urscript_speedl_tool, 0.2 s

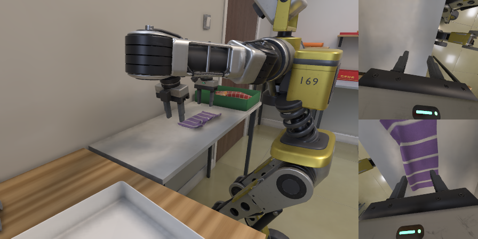R 136 320 1092, -1 100 0, -80 0 60, 59. L -12 270 746, 12 98 16, 79 0 -61, 49. Base. Camera 413, 0 35 94, 100 -1 0

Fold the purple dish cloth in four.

speedl(in_tool([0.006, 0.003, 0.012, 0.00, -0.01, 0.57]), a=5) # right
rq_move(118) # right
speedl(in_tool([0.000, 0.000, 0.000, 0.00, 0.00, 0.00]), a=5) # left
rq_move(142) # left
set_base([0.000, 0.000, 0.00])
